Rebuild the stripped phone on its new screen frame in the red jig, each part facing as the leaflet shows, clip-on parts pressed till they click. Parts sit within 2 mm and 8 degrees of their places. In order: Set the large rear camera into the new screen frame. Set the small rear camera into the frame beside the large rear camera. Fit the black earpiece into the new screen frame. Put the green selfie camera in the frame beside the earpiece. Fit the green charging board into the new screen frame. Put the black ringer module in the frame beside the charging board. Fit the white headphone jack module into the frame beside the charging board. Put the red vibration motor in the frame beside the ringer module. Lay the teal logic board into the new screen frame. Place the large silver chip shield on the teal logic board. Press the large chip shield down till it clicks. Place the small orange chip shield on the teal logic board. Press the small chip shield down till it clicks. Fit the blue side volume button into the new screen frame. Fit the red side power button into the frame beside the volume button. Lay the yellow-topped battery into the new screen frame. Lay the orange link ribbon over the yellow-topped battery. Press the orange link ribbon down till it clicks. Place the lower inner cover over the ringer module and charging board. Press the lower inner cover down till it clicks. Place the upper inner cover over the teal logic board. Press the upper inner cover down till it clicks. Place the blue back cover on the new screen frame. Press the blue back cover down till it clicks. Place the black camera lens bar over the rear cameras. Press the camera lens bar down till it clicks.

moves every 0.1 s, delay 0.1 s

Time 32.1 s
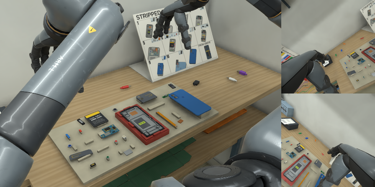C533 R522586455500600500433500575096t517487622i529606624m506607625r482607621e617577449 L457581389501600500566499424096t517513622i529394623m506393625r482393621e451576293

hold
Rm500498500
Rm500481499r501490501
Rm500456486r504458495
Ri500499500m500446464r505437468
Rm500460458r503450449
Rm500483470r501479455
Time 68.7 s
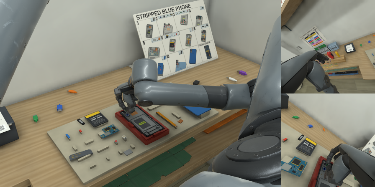C533 R487653460501600499454501589000t517536607i525554609m506544568r487541560e587617428 L434556343501600500590499456096t517513622i529394623m506393625r482393621e465551252

R502507509
R501505502
R501503499
hold
R500500500
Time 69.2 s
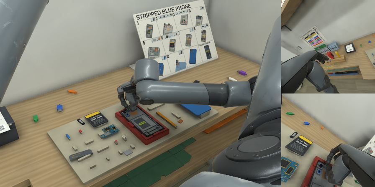C533 R488656465500600499454501589000t517536607i525554609m506544568r487541560e588616429 L434556343501600500590499456096t517513622i529394623m506393625r482393621e465551252

hold
R500500500
R500502500
R500503500
R500503500
R500503500
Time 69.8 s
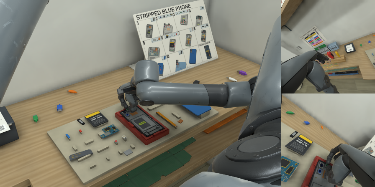C533 R488657465500600499454501589000t517536607i525554609m506544568r487541560e588616429 L434556343501600500590499456096t517513622i529394623m506393625r482393621e465551252

hold
hold
hold
R500500500t501502499i500499499
Rt500501500i500499500
R500498500t500499500i500501500
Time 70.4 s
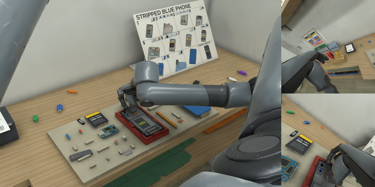C533 R488658465500600499454501589000t517536607i525554608m506544568r487541560e588616429 L434556343501600500590499456096t517513622i529394623m506393625r482393621e465551252

R501495501500501500500t500498500i500502500
R506492505500506500500t500497500i500503500
R513491510500513500500t500497500i500505500m500500503r500499503
R522493518500522499500m500500505r500499504
R529495525501530498500i500503500m500500505r500499505
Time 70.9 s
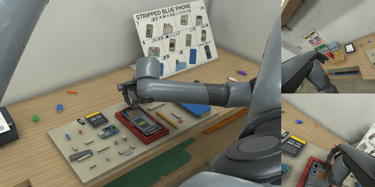C533 R492654468500600499467501594001t517533608i525558609m506544569r487540562e589616428 L434556343501600500590499456096t517513622i529394623m506393625r482393621e465551252

R535497529501536498500m500500504r500500503e492504495
R538499532501540498500r500500502e489504497
R540502534500541497500e485503498
R540505533499541497500m500500501e482502500
R536507531500537497500
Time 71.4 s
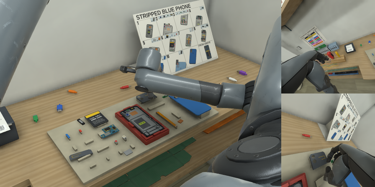C533 R512654485503600497537502593003t517533608i525560609m506544574r487540566e584619425 L434556343501600500590499456096t517513622i529394623m506393625r482393621e465551252

R531509527500532497500
R523510519500523498500
R514512512500514499500
R507510506500507499500
R502506502
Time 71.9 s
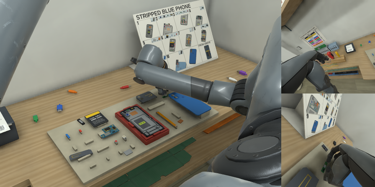C533 R525660495504600494574501568003t517533608i525560609m506544575r487540566e577618426 L434556343501600500590499456096t517513622i529394623m506393625r482393621e465551252

R501503500
R500501500500500500500
R500500500
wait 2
R500502499
R500504498
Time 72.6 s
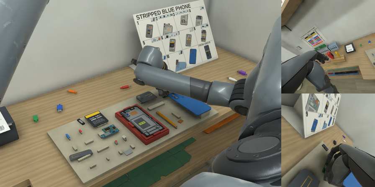C533 R525661496504600494574501567003t517533608i525560609m506544575r487540566e576618426 L434556343501600500590499456096t517513622i529394623m506393625r482393621e465551252

R500505499
R500504500
R500502500
hold
hold
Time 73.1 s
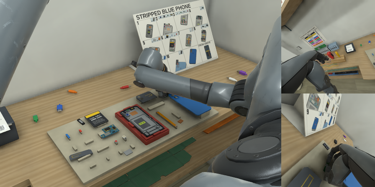C533 R525663495504600494574501567003t517533608i525560609m506544575r487540566e576619426 L434556343501600500590499456096t517513622i529394623m506393625r482393621e465551252

hold
Rt501503500i500498500
Rt500505500i499495500
hold
Rt500503500i500495500
Rt500503500i499495500
Rt501501499i500498499m500500499
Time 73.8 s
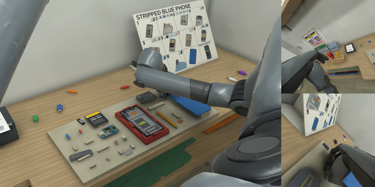C533 R525663495504600494574501567000t517537608i525555609m506544575r487540566e576619426 L434556343501600500590499456096t517513622i529394623m506393625r482393621e465551252

Rt501502498i500498498m500500497r500500498
R500499500r500500497
R500495499500499500500t501505498i500496498m500500497r500500497
R499488497500496500500m500500497r500500497
R498482494500492500500
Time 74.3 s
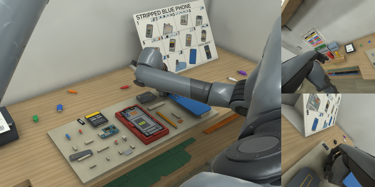C533 R525661495504600494573501568000t517536608i525555609m506544571r487540563e576619426 L434556343501600500590499456096t517513622i529394623m506393625r482393621e465551252

R497479487500482500500t501504498m500500497r500501498
R495480479500472500500e534499498
R493483473500464501500e542496497
R492487471500460501500m500500499r500501499e544494496
R492490469500459500500e544490497
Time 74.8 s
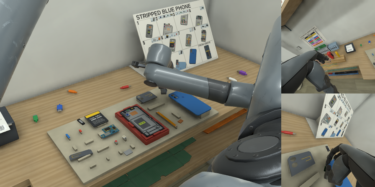C533 R522651485506600498533500594000t517536608i525555609m506544568r487541561e590618425 L434556343501600500590499456096t517513622i529394623m506393625r482393621e465551252

R492493469500459500500e543486498
R492494470500458501500e542483499
R492496470499458501500e539480501
R492497470499458501500e535476504
R492498470500458501500e531473507
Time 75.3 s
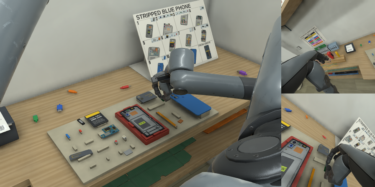C533 R518647468506600503456499590000t517536608i525555609m506544567r487542560e612610424 L434556343501600500590499456096t517513622i529394623m506393625r482393621e465551252

R493499470500458501500
R493500471499458501500
R492501472499458500500
R492503472500458500500
R492504471500458501500
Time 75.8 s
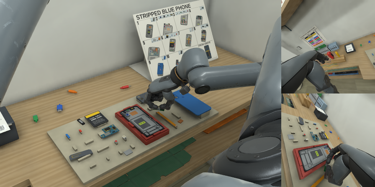C533 R513647451501600507405499531000t517536608i525555609m506544567r487542560e625594431 L434556343501600500590499456096t517513622i529394623m506393625r482393621e465551252

R492506471499459501500
R492507475499463500500
R493509480499468500500
R495511486499477500500
R497512492500486500500
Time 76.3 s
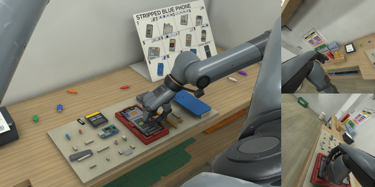C533 R509652437496600507407499463000t517536608i525555609m506544567r487542560e617573448 L434556343501600500590499456096t517513622i529394623m506393625r482393621e465551252

R498510497500493500500
R499507499
hold
hold
hold
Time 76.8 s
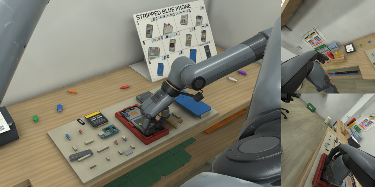C533 R508656435495600506411499455000t517536608i525555609m506544567r487542560e613574450 L434556343501600500590499456096t517513622i529394623m506393625r482393621e465551252

hold
R500501502495500497500
R500501504492499494500
R499502503494499496500
R499503501
R500503500
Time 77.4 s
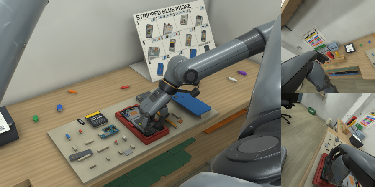C533 R508657436501600498411500454000t517536608i525555609m506544567r487542560e610572452 L434556343501600500590499456096t517513622i529394623m506393625r482393621e465551252

R501502499
hold
hold
hold
R500499500
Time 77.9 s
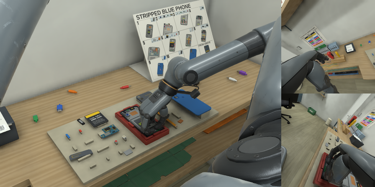C533 R508657436501600498411500454000t517536608i525555609m506544567r487542560e610573452 L434556343501600500590499456096t517513622i529394623m506393625r482393621e465551252

R500498500499501500500
R500499500
R500502500
hold
hold
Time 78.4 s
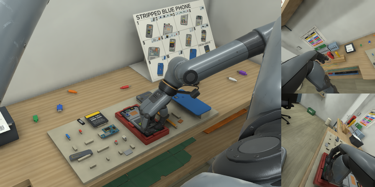C533 R508657436501600497411499455000t517536608i525555609m506544567r487542560e610573452 L434556343501600500590499456096t517513622i529394623m506393625r482393621e465551252

hold
R500500500t501503499i500497498
Rt500501500i500499500
R500498500t500499500i500501500
R499495500t500498500i500502500
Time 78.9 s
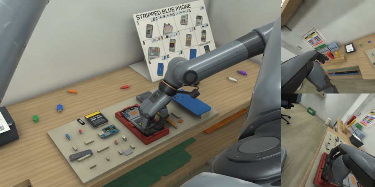C533 R508657436501600497411499455000t517536608i525555610m506544567r487542560e610573452 L434556343501600500590499456096t517513622i529394623m506393625r482393621e465551252

R494490502500499500500t500497500i500503500
R485487504t500496500i500505500m500500503r500499503
R472488509500497500500m500500505r500499504
R460491512500496500500m500500506r500499505
R451493514501496500500
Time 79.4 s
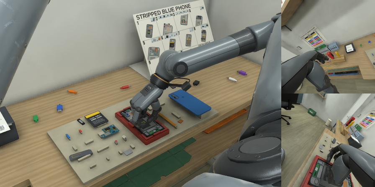C533 R499652438501600497412499452004t517532608i525560609m506544571r487541563e605575453 L434556343500600500590500456096t517513622i529394623m506393625r482393621e465551252

R446495516501495500500r500500502
R444496516501495501500m500500501r500500501
R445497516501495501500m500500501
R445499516502495501500
R445501516502495501500
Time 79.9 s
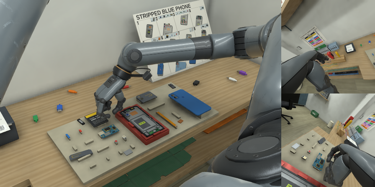C533 R470650447500600498417499444004t517531608i525561609m506544574r487541566e578588454 L434556343500600500590500456096t517513622i529394623m506393625r482393621e465551252

R450502515501495501500
R455503514501496501500
R463505512502497501500
R471507509502497501500
R482510506
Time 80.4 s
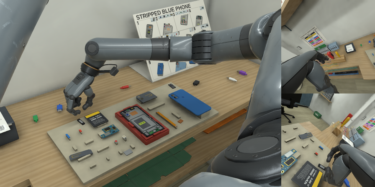C533 R445652455500600500423500437004t517531608i525561609m506544575r487540566e547589447 L433556343501600500590499456096t517513622i529394623m506393625r482393621e465551252

R491513504
R497515503501500501500
R500515501
R501511500
R500507500
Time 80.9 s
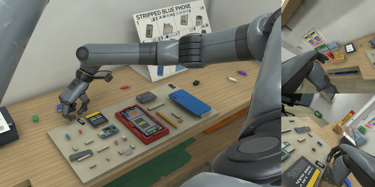C533 R441659456499600500423499436004t517531608i525561609m506544575r487540566e537589441 L434556343501600500590499456096t517513622i529394623m506393625r482393621e465551252

hold
hold
hold
hold
R501501500
R502502499
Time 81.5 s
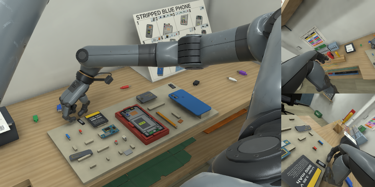C533 R441661456499600501423499436004t517531608i525561609m506544575r487540566e536589440 L434556343501600500590499456096t517513622i529394623m506393625r482393621e465551252

R502503499
R502503499
R502504499
R501504500
hold
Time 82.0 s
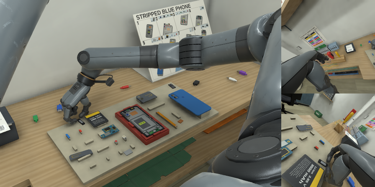C533 R442662456499600501423499436004t517531608i525561609m506544575r487540566e537590440 L434556343501600500590499456096t517513622i529394623m506393625r482393621e465551252

hold
hold
Rt501505500i500494500
hold
Ri499494499
Rt500499499i500499499
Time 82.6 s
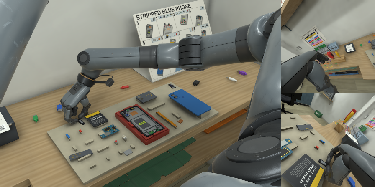C533 R442663456499600501423499436000t517535608i525556610m506544575r487540566e537590440 L434556343501600500590499456096t517513622i529394623m506393625r482393621e465551252

Rt501501498i500497498m500500499
Rt501503498m500500497r500500497
R500499500
R498496501i500497499m500500497r500500497
R497492502m500500497r500500497
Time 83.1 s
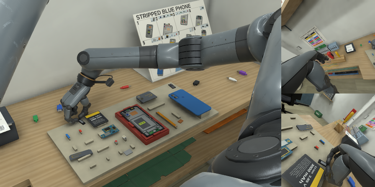C533 R442662456499600501423499436000t517534608i525555609m506544572r487541563e537590440 L434556343501600500590499456096t517513622i529394623m506393625r482393621e465551252

R498488501m500500497
R500485500m500500497r500501498
R503482500500502500500e513495512
R510483499499507500500
R521488497499516500500
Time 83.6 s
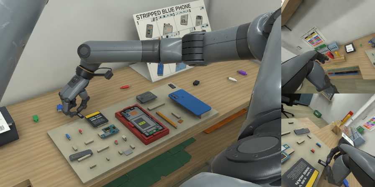C533 R442655456499600501422499438000t517534608i525555609m506544568r487541560e539588443 L433556343501600500590499456096t517513622i529394623m506393625r482393621e465551252

R533493494500524500500
R542495491500530500500
R549497488499535500500e571512507
R554497486499539500500e571521493
R556498486500542500500e567523483
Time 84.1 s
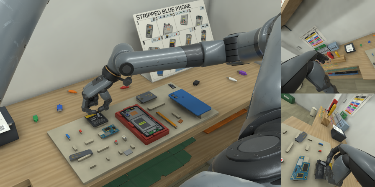C533 R463651452500600500401500486000t517534608i525555609m506544567r487542560e572592452 L434556343501600500590499456096t517513622i529394623m506393625r482393621e465551252

R557499487500544500500e559522475
R558501488500544500500
R558503488500544500500
R555504489501541500500
R549505491501537499500
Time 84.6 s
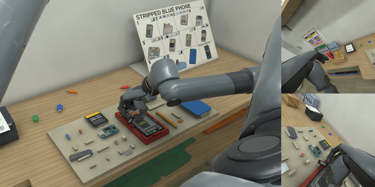C533 R495651444499600499422500562000t517534608i525555609m506544567r487542560e603604437 L434556343501600500590499456096t517513622i529394623m506393625r482393621e465551252

R539508492500530498500
R528511494500521498500
R517511497501513498500
R507509500
R502506500
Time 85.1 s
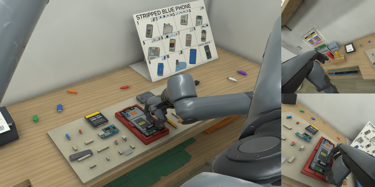C533 R511655441500600499454501589000t517534608i525555609m506544567r487542560e613611423 L434556343501600500590499456096t517513622i529394623m506393625r482393621e465551252

hold
hold
hold
R501501500499500503500
R501502501498499505500
R501503501499499504500
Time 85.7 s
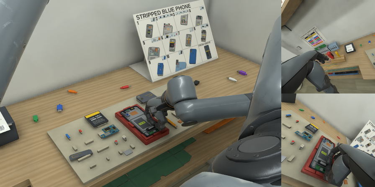C533 R511657441499600499454500589000t517534608i525555609m506544567r487542560e614611422 L434556343501600500590499456096t517513622i529394623m506393625r482393621e465551252

R501504500e503498501
Re500499502
R500501500
hold
hold
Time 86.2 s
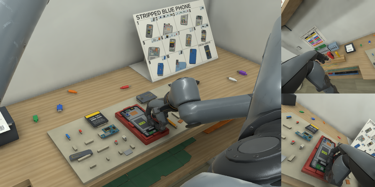C533 R511658441495600498453500588000t517534608i525555609m506544567r487542560e616610422 L434556343501600500590499456096t517513622i529394623m506393625r482393621e465551252

hold
Rt500502499r500500499
Rt500501499i500499499
R500501500t501500500i500499500r500500501
R500499500t500499500i500501500r500500501
R500496500t500498500i500502500
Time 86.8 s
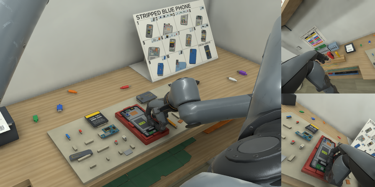C533 R511658441496600498453500588000t517534607i525555609m506544567r487542560e616610422 L434556343501600500590499456096t517513622i529394623m506393625r482393621e465551252

R496494499t500497500i501503500
R489492496500500499500t500495500i501507500m500500503r500499502
R478492491t500497500m500500505r500499504
R467495487501501498500m500500505r500499505
R460499484501501497500m500500504
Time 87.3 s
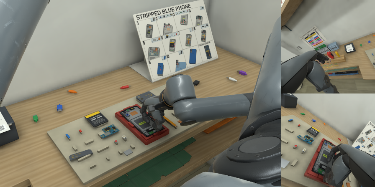C533 R506655439496600498453500588007t518530607i525562609m506544570r487541563e610612423 L434556343500600500590500456096t517513622i529394623m506393625r482393621e465551252

R459501484r500500502e452514502
R466504487500500498500
R477507491m500500501
R487508494
R495506497
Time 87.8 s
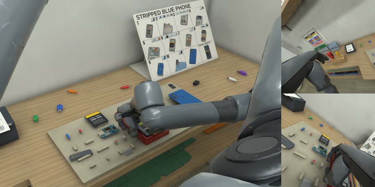C533 R487657432501600499454501589008t517529607i525563609m506544574r487540566e588620423 L433556343501600500590499456096t517513622i529394623m506393625r482393621e465551252

R499504500
hold
hold
hold
hold
R501500500
